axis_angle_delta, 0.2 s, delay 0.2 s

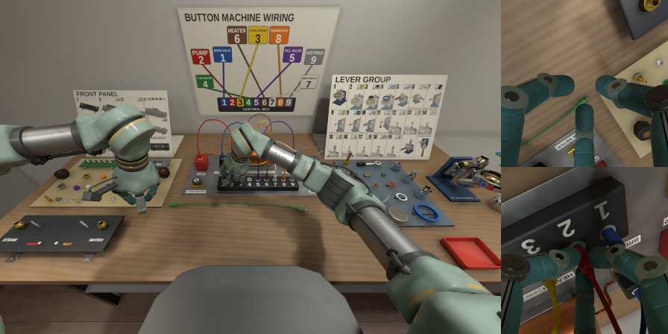R 598 72 54, 31 25 -92, 70 59 40, 7, tips 0 -12 144, 10 7 144, -9 6 145. L 400 302 150, 0 29 -96, 0 96 29, 23, tips 0 20 146, 17 -9 146, -17 -10 146. Base. Head 0 42. Camera 108 1 550, 74 0 -68, 0 -100 0

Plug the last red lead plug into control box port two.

right position: 0.0 -0.1 -1.4; rotation: 0.52 0.85 -0.03 0.9; gripper: 0.9; thumb: 0.0 1.7 -1.0; index: -2.4 -1.5 -1.8; middle: 2.5 -1.5 -1.9
left position: 0.0 0.0 0.0; gripper: 2.3; index: 0.0 0.0 0.0; middle: 0.0 0.0 0.0
base: 0.0 0.0 0.0
head: -0.1 0.0
